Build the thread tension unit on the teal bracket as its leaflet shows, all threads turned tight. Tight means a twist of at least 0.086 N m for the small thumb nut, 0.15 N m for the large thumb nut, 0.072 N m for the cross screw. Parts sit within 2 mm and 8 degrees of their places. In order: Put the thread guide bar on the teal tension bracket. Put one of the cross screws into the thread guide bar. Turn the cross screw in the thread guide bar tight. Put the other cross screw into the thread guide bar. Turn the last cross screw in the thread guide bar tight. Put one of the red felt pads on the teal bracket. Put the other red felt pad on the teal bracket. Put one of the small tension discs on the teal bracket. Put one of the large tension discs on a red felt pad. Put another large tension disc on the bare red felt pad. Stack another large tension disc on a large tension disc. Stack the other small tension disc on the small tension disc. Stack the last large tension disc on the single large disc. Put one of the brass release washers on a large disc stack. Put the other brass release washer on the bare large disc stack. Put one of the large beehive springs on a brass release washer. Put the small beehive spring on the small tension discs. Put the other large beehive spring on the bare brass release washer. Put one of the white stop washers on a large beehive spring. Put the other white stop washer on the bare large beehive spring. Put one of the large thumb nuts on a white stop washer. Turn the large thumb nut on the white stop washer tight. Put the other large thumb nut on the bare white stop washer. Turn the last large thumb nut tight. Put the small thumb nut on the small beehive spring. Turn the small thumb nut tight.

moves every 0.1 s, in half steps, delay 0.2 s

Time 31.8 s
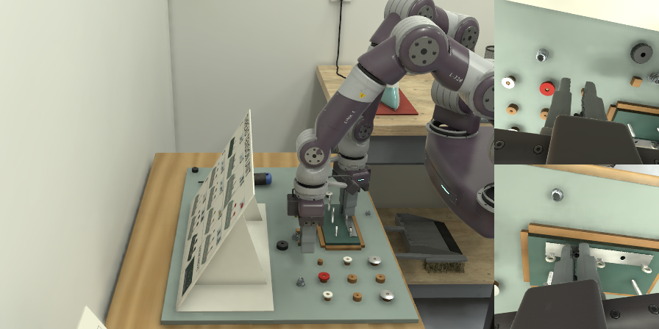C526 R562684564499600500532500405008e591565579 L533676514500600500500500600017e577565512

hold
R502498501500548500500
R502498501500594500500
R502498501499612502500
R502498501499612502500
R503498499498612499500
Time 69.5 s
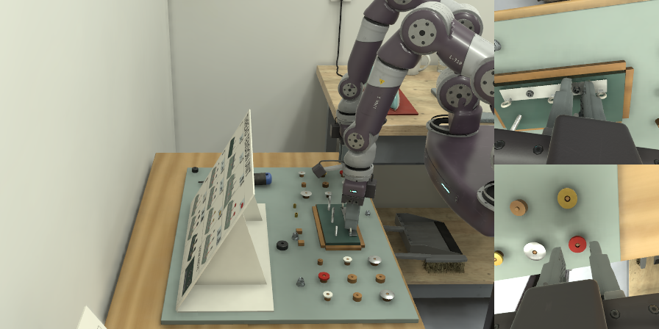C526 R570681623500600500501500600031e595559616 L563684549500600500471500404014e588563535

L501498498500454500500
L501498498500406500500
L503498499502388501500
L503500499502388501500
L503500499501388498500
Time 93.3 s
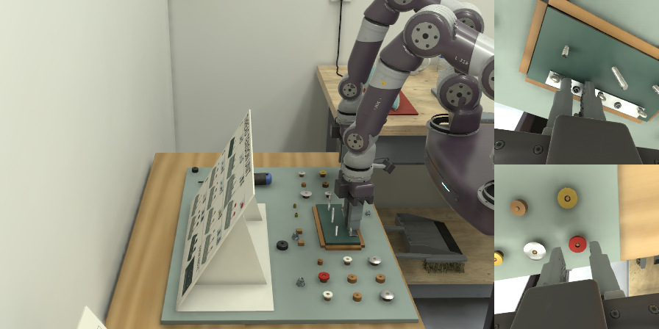C526 R570681623500600500501500600031e596559616 L563684549500600500465500594014e589564534

L503498499502396501500
L503500499502434501500
L503500499500476500500
L501498498500496500500
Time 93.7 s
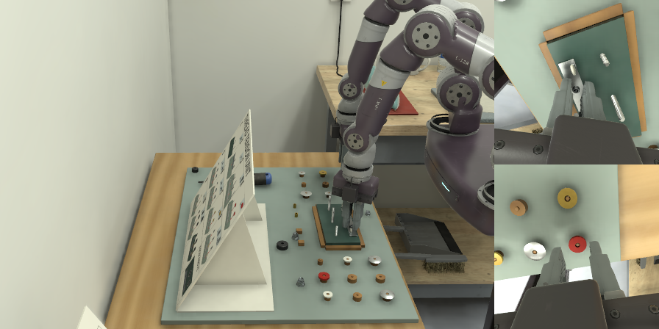C526 R570681623500600500501500600031e596559616 L563684549500600500410500543014e590564534

L501498498500500500486
hold
hold
hold
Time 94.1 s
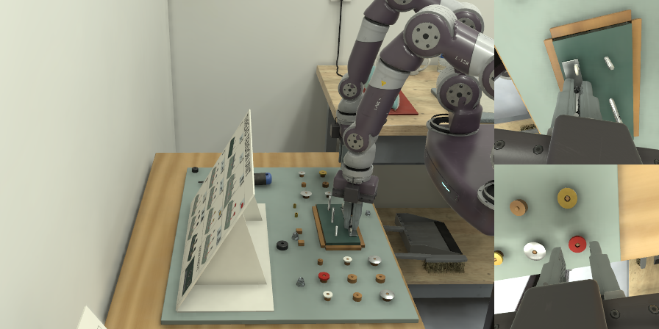C526 R570681623500600500501500600031e596559616 L563685549500600500408500538008e589564534

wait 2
L503498499500542500500
L503498499500582500500
L503498499500598500500
L503498499500600500500
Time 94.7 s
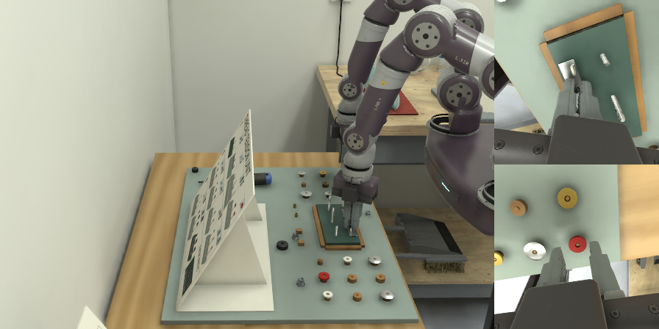C526 R570681623500600500501500600031e596559616 L563685549500600500417500556008e589564534

L503498499500602500500
L503498499498600499500
L503498499497600501500
L503498499500600500500
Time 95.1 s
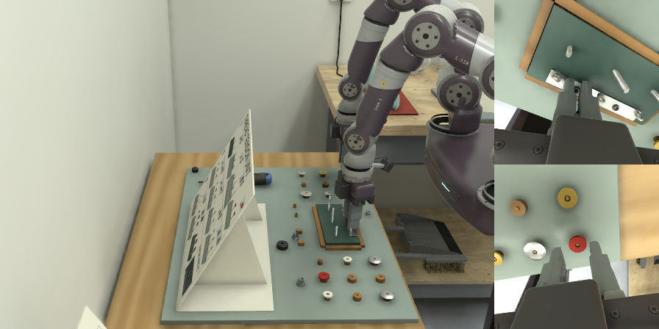C526 R570681623500600500501500600031e596559616 L563685549500600500486500599008e589564534

L503498499500600500500
L501498498500596500500
L501498498497582501500
L501498498497564501500
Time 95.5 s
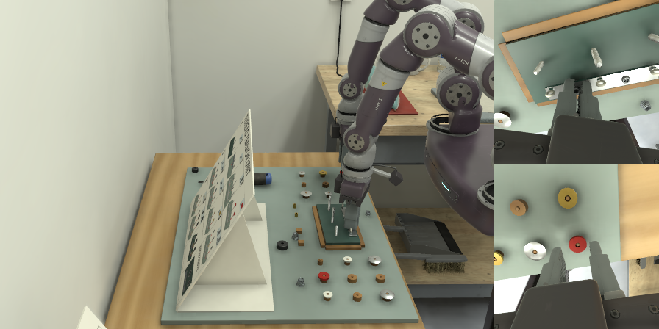C526 R570681623500600500501500600031e596559616 L563685549500600500549500587008e589564534

L501498498500556500500
L501498498500554500500
L501498498500554500500
L501498498499554502500
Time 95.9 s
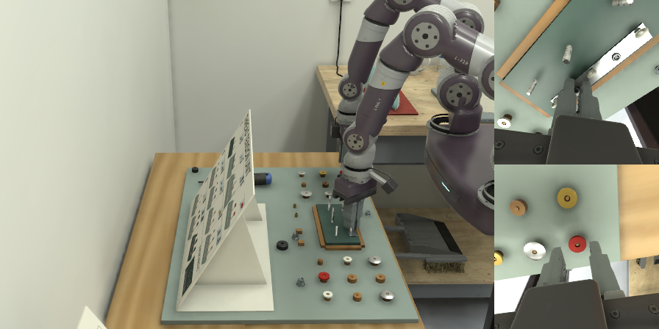C526 R570681623500600500501500600031e596559616 L563685549500600500584500554008e589564534

L503498499499554502500
L503498499500554500500
L503498499500554500500
L501498498500552500500
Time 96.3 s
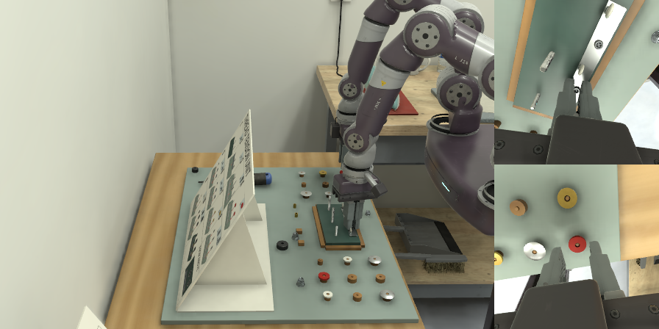C526 R570681623500600500501500600031e596559616 L563685549500600500599501517008e589564535

L501498498500540500500
L503498499500490500500
hold
hold
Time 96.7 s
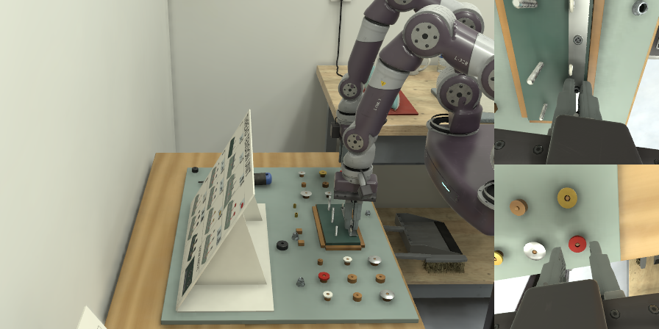C526 R570681623500600500501500600031e596559616 L563685549500600500599500487008e589564534

hold
hold
L501498498500526500500
L501498498500552500500
L501498498499564502500
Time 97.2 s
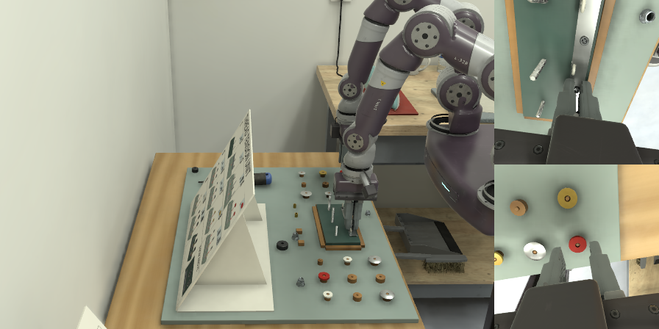C526 R570681623500600500501500600031e596559616 L563685549500600500600500497008e589564534

L501498498499566502500
L501498498500566500500
L501498498500560500500
L501498498500538500500
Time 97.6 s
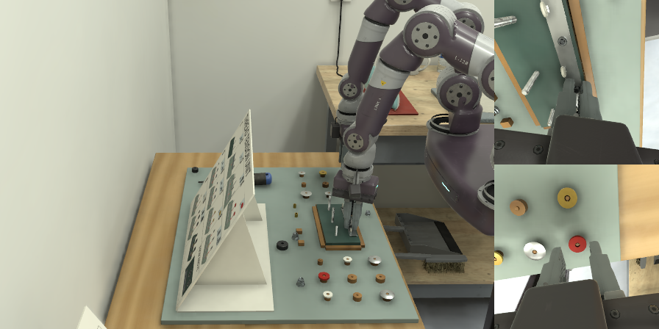C526 R570681623500600500501500600031e596559616 L563685549500600500589500455008e589564535

hold
hold
hold
R503512499 L502498501501500503510
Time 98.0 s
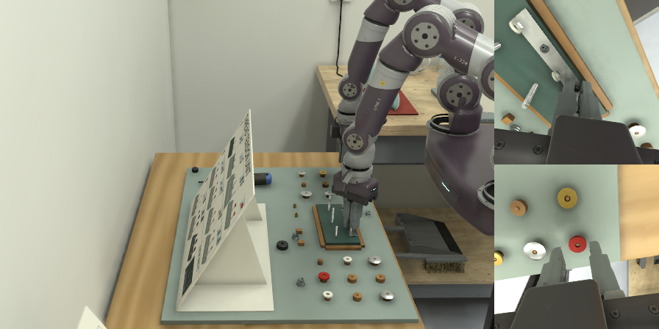C526 R570681623500600500501500600031e596559616 L563685549500600500573500432008e589564534

R502526501 L502498501502500501506
R500530500 L503498499500500500500
R500522500 L501500498
R503512499
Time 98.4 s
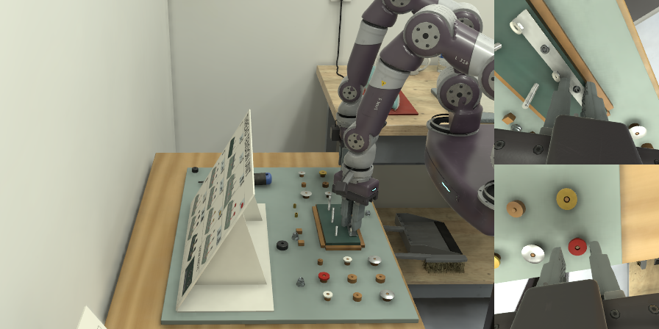C526 R570684623500600500501500600031e593561616 L563684549500600500573500431014e589564534

hold
hold
hold
R501498498500500500487
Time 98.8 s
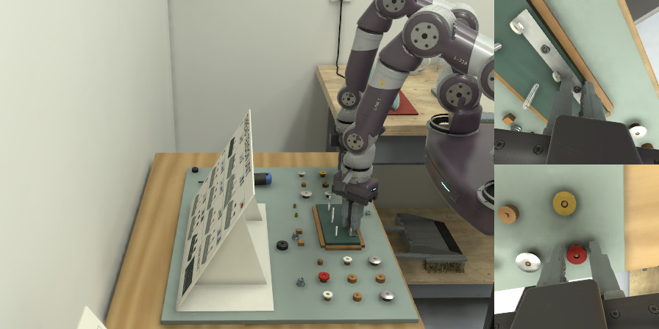C526 R570687624500600500501500600031e591563617 L563685549500600500573500432014e589564535

hold
hold
hold
R501498498500500500493
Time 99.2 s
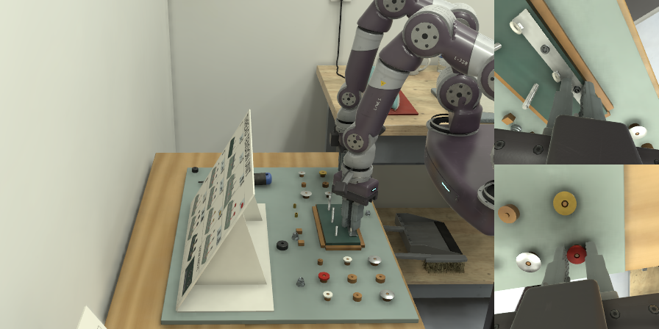C526 R570687624500600500501500600023e591563617 L563685549500600500573500432014e589564535

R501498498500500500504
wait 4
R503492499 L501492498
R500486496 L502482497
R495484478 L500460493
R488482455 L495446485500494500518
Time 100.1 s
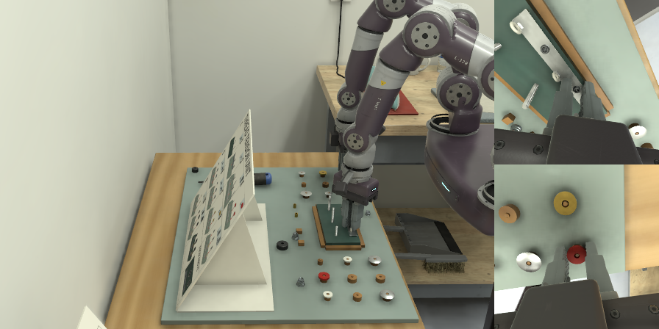C526 R570687624500600500501500600023e591563617 L563684549500600500573500432014e589564534

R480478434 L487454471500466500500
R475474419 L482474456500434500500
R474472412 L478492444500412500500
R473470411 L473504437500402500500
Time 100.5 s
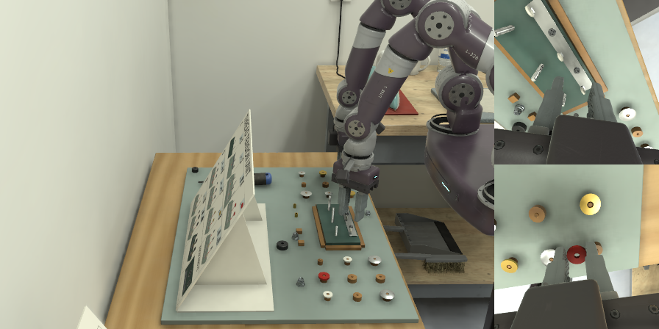C526 R567683615500600500501500600023e592561611 L561675546499600500580500439032e594558530

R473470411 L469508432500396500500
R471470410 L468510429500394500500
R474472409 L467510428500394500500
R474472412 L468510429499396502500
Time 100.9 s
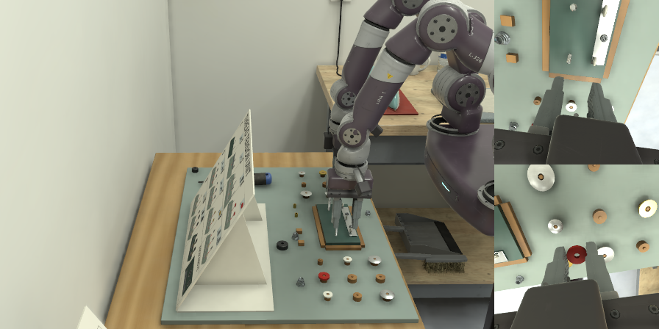C526 R561677597500600501501499600023e593558600 L556675533500600500600500505032e590558523

R474472416 L467510428499396502500
R477476427 L468510429499396502500
R484482446 L469510432499400502500
R490488466 L473508437499408502500
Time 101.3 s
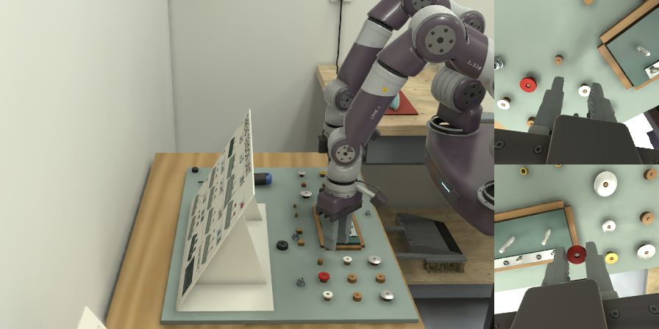C526 R555671579500600501501499600023e594557591 L548678518500600501568499573032e585561514

R498492485 L480506452500430500500
R500496496 L487504471500454500500
L494500487499476502500
L500500496
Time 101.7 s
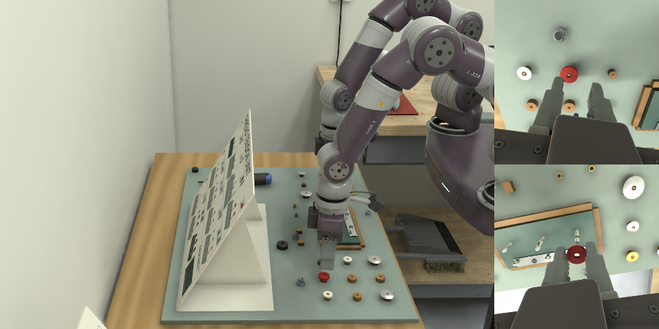C526 R552669571500600500501500600023e593558587 L542680505500600501510499599032e581564507

hold
L502498501
hold
hold
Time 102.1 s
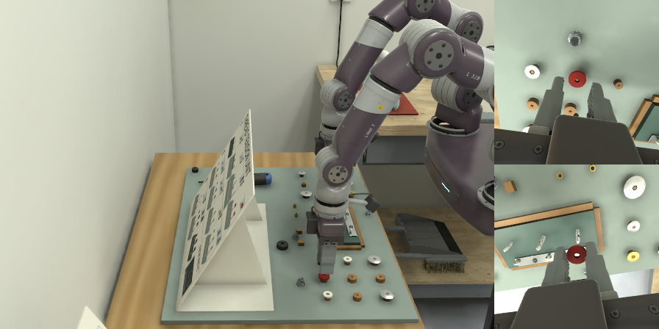C526 R552669570500600500501500600023e593558587 L541680503500600501499499600032e581565506

R501500503
L501498503
hold
hold
hold
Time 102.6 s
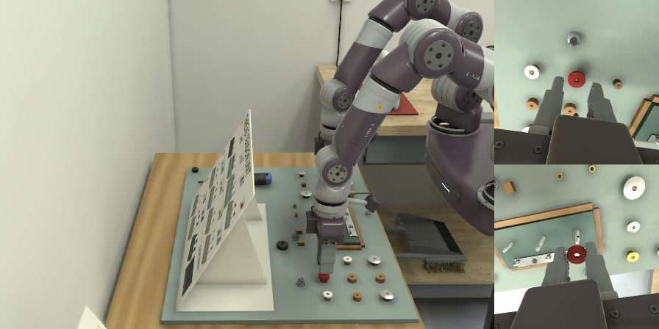C526 R552669571500600500501500600023e593558587 L541680504500600500499500600032e581565506

R503512502
R503524502
R501528503
R502524501
R502520501
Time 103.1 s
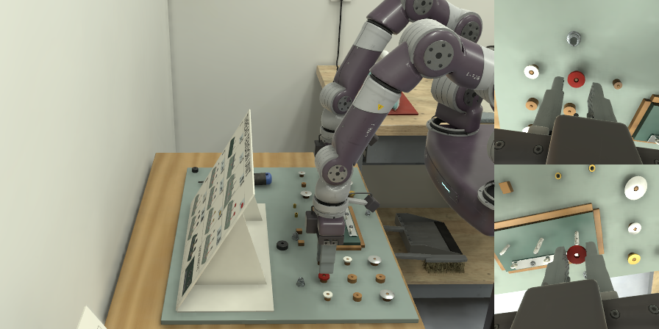C526 R552672571500600500501500600023e592559587 L541680504500600500500500600032e581565506

R502514501
R502508501
hold
hold
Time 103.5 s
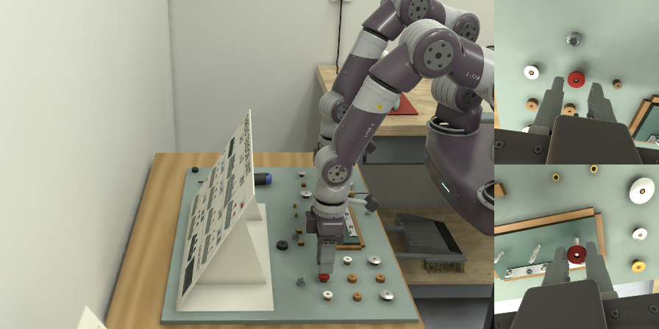C526 R552676571500600500501500600023e589562586 L541680504500600500500500600032e581565506

hold
R502512501 L502508501
R502524501 L502518501
R502530501 L502524501
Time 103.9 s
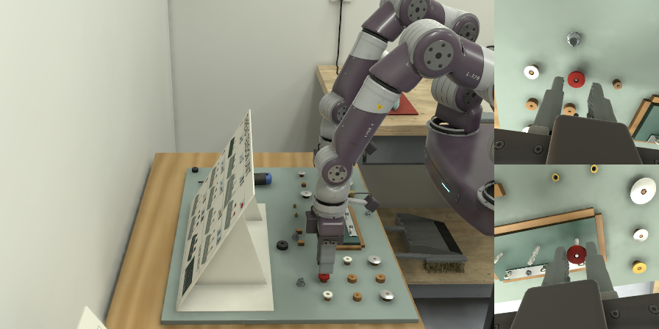C526 R552677571500600500501500600023e589562586 L541680504499600500500500600032e581565506

R502528501 L502522501
R502522501 L503518502
R502516501 L502514501
R502510501
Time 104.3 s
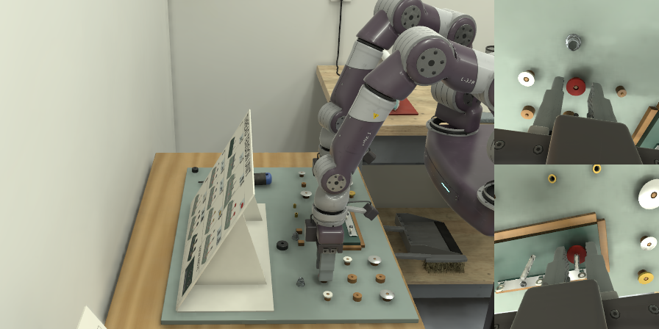C526 R552684571500600500501500600023e586566585 L541685504500600500499500600032e578568506

R502504501
L502498501
hold
R502500501500500500510 L502498501498500499487
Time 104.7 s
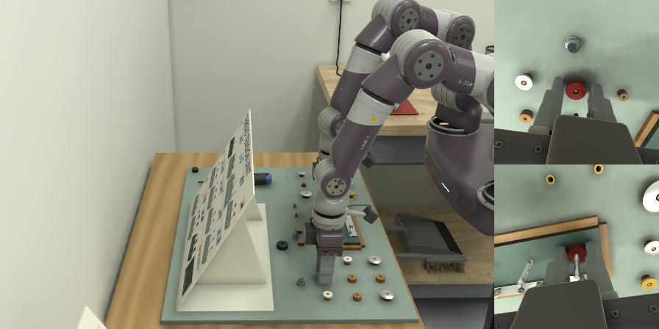C526 R552686571500600500501500600023e585568584 L541687504500600500499500600032e577570506

R503500499500500500508
hold
R502498501
L502498501500500500493
L502498501500500500504
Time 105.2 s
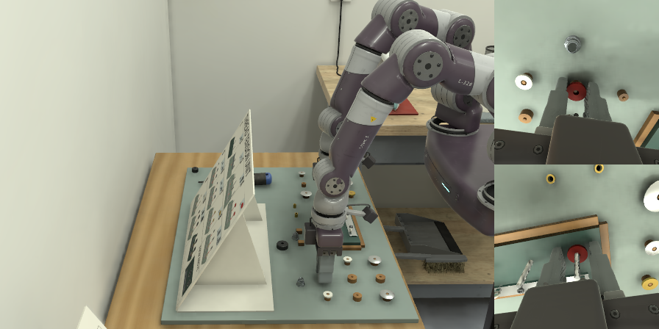C526 R552686571500600500501500600031e585568584 L541687504500600500499500600023e577570506

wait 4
R502492501 L502492501
R502482501 L504486505
R501460503 L509482527
R500442507500500500497 L513478552
R496430530 L517472579
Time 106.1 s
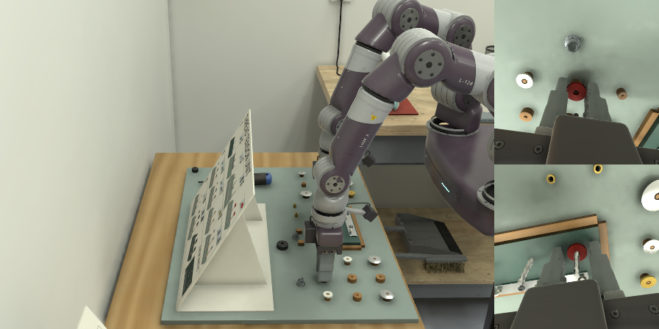C526 R552684571500600500501500600031e585567584 L541686504500600500499500600023e578569506

R491434558 L521468595502500501500
R483464581 L524468602
R478496597 L524468602
R477518603 L523466603
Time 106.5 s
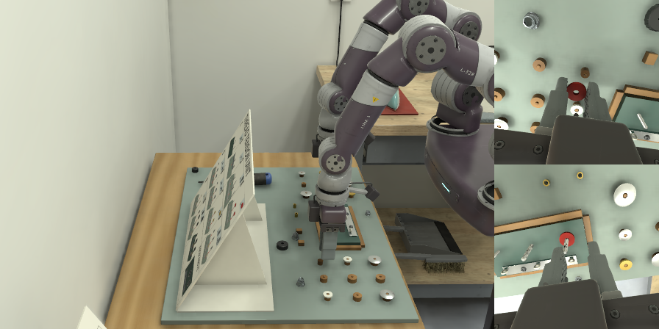C526 R550670579500600499501501600028e592558593 L545680522499600499499501600023e584563518

R477528603 L523466603
R478530601 L523468596
R479528600503500502500 L521470588
R479526595 L518478567503498499500
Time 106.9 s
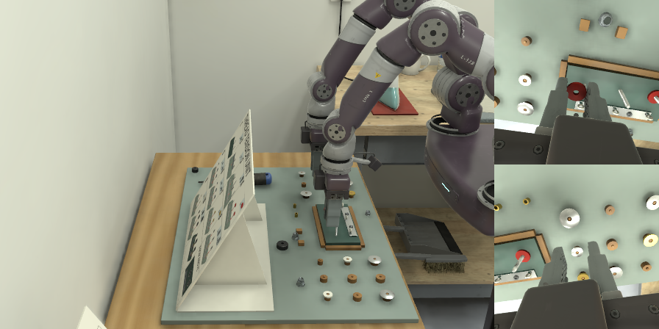C526 R546673598501600499500501600028e587560601 L549674541499600499499501600023e589560527

R482524587 L512486542
R485520566 L506492520
R491512541
R497506520
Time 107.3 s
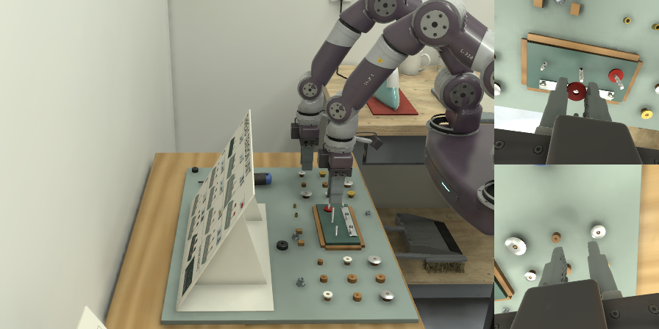C526 R542679618500600499500501600028e582565612 L553669555499600500499500600023e593558533

hold
hold
hold
hold
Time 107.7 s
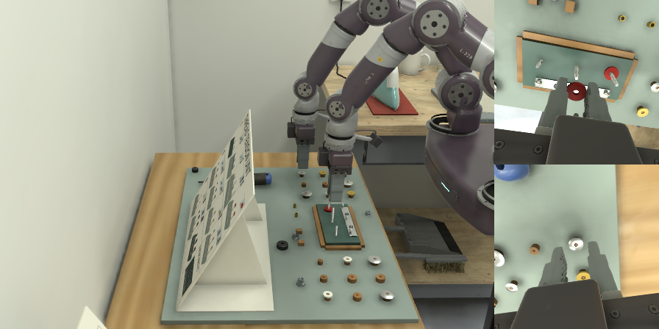C526 R540681624500600500500500600028e581567615 L553669556500600500499500600023e593558533

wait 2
L502500497
R502496497
hold
R501498498
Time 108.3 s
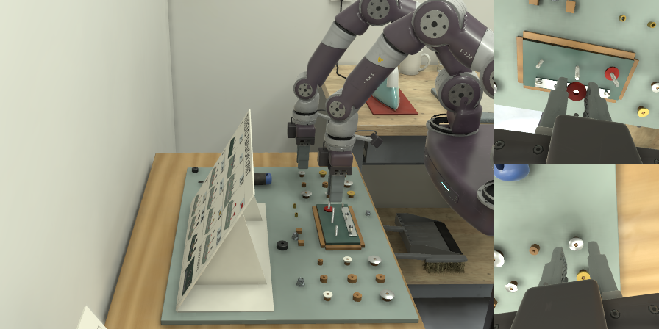C526 R540681624500600500500500600028e581567615 L553669556500600500499500600023e593558533

L501498498
L501506498
L501520498
L502528501
L502526501
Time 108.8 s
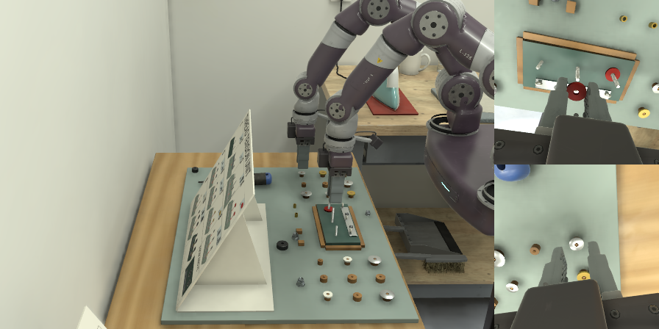C526 R540681624500600500500500600028e581567615 L553670556500600500499500600023e592559534

L502522501
L503518499
L501512498
hold
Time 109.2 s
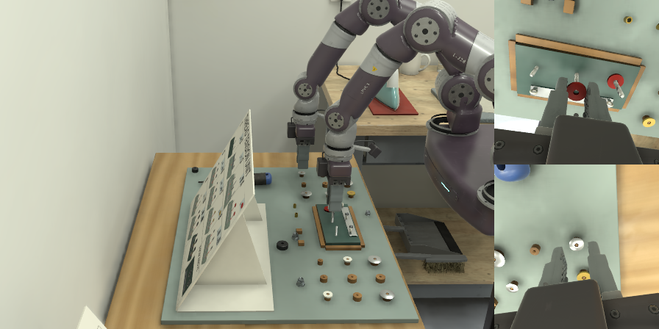C526 R540681624500600500500500600028e581567615 L553676556500600500499500600023e590562535

hold
hold
R501512498500498500500 L503512499
R501526498 L503524499
R501530498 L501530498
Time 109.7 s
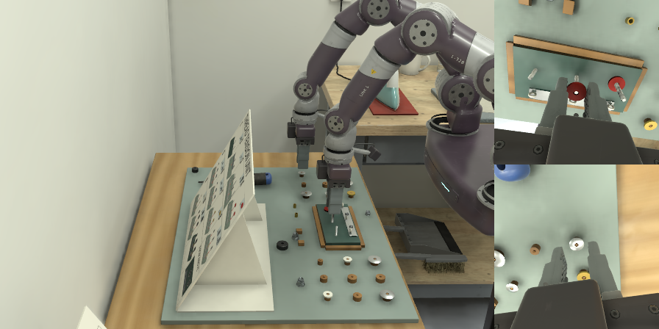C526 R540681624500600500500500600028e581567615 L553677556500600500499500600023e589563536

R501524498 L501528498
R503512499 L503522499
R503502499500500500487 L503514499
L503508499
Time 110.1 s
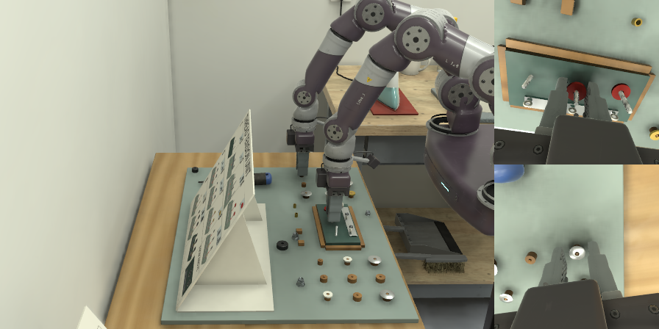C526 R540687623500600500500500600028e578571615 L553683556500600500499500600023e586567537

L501504498502500501510
R501498498500500500493 L501500498500500500508
L501498498500500500500
R501496498501500503504
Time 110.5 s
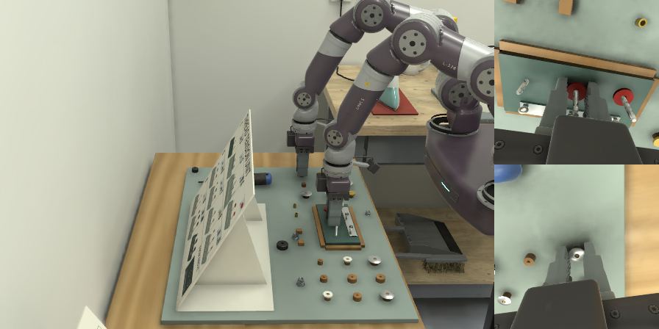C526 R540687624500600500500500600019e578572615 L553686556499600500499500600031e585569538

hold
R503498499500500500500
hold
hold
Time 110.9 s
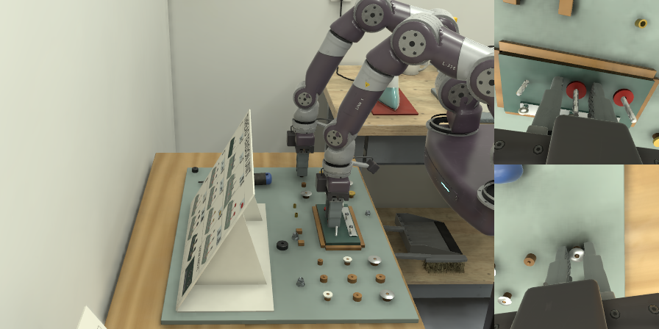C526 R540687624499600500500500600019e578571615 L553686556500600500499500600032e585569538

hold
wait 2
R501492498 L503492499
R501486494 L504482498
R508482472 L503464495
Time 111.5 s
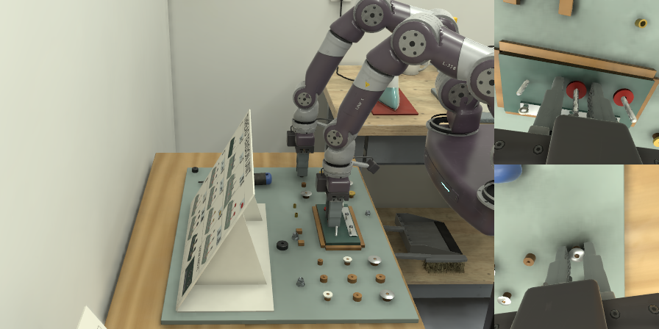C526 R540687624500600500500500600019e578571616 L553685556500600500499500600031e585569538

R512482446 L505450489500500500507
R514480420 L513442468
R516478404 L522446445
R519474397 L532466426
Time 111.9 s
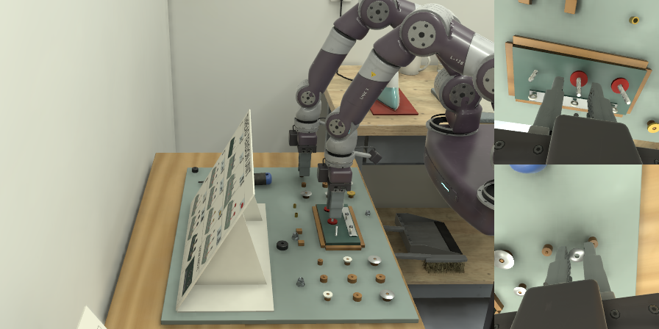C526 R541684616500600500500500600019e579569612 L554677555499600500499500600031e588564536

R520474395 L537492413
R518474394 L539506406498502499500
R517476396 L536510407
R517476396 L538512408
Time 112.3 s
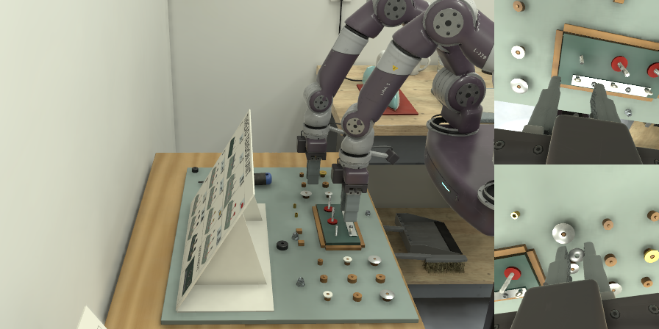C526 R545679594499600501500499600019e583564600 L560672538499600501499499600038e595556526

R519474397 L538512411
R517474396 L536510414
R517474396 L533508424
R518474398 L525506445
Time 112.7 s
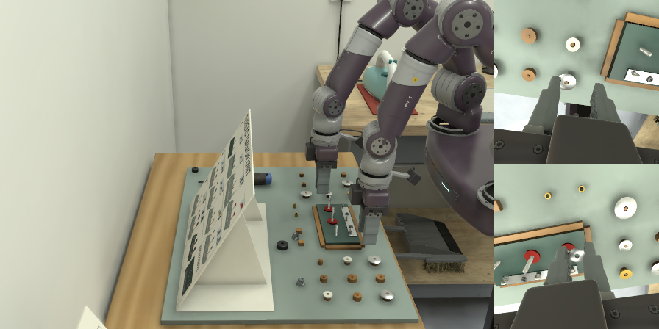C526 R548674572500600501500499600019e588562588 L567674519499600501500499600038e597554516

R518478398 L516504463
R515490406 L509502482
R514504420
R510518450 L502498501498502499500
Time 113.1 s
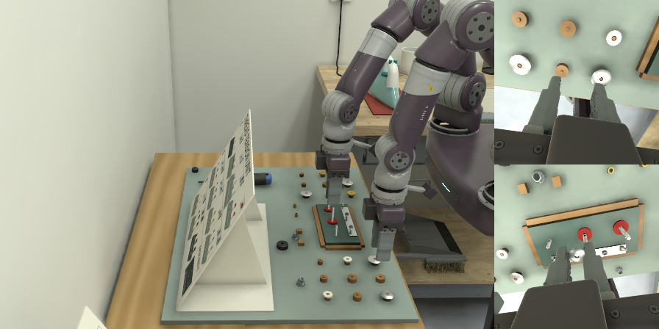C526 R551669551500600501500499600019e592561578 L571676508499600501499499600038e598554509

R505526480 L502498501
R502520497
hold
hold
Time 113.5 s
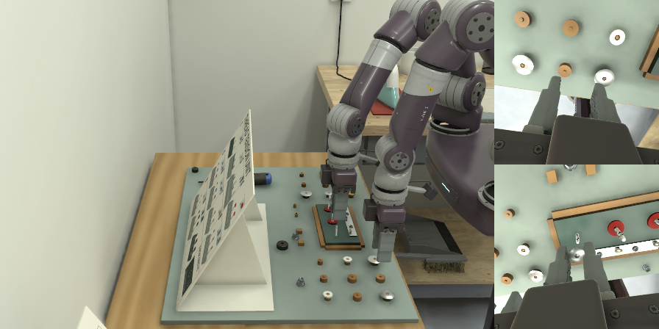C526 R552673541500600500500500600019e591565571 L571676508500600500500500600038e598554509

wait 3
R501498503 L501498503
R502498504 L502498504
R502498504
hold
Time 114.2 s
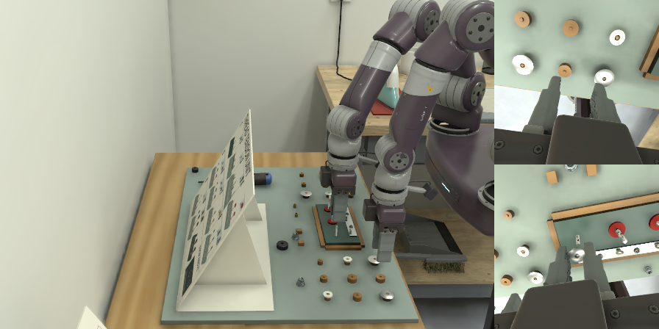C526 R552674542500600500500500600019e591566571 L571676508500600500500500600038e598554509

hold
hold
R502510501
R502522501
R502524501
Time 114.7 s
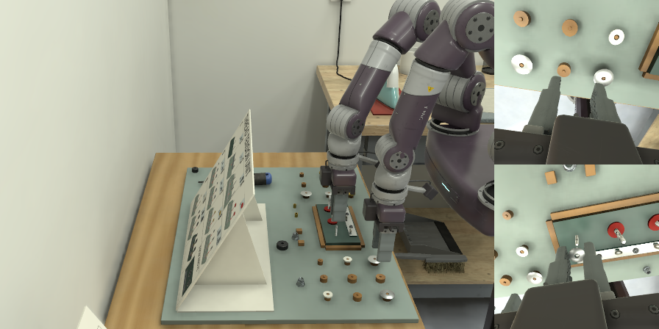C526 R552674542500600500500500600019e591566571 L571676508500600500500500600038e598554509

R502520501
R503516502
R502514501
R502508501
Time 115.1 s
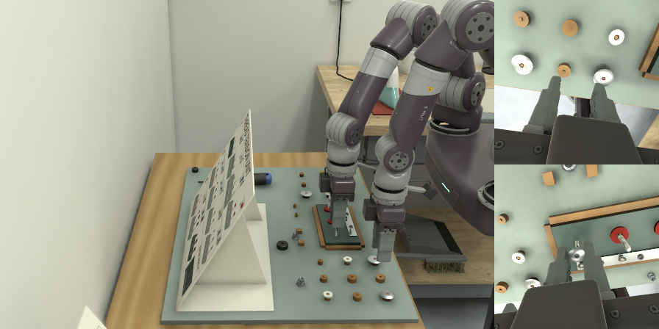C526 R552678542500600500500500600019e589569569 L571676508500600500500500600038e598554509

hold
hold
hold
R502504501
